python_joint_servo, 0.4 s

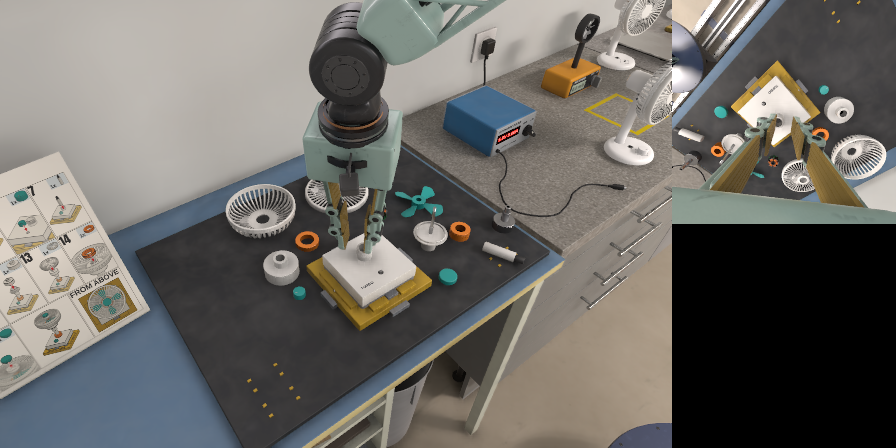R joints 52 40 92 -10 49 94, 509 -684 120, -10 -9 -99, 66 -75 0, 31. Torso joints 53. Camera 850 -235 689, -40 -60 -69, -82 57 -2
arm.servo_j([0.905, 0.693, 1.601, -0.178, 0.849, 1.635])
arm.gripper.move(0.031)
torso.move(0.053)

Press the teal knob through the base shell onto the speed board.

arm.servo_j([0.889, 0.782, 1.440, -0.057, 0.921, 1.419])
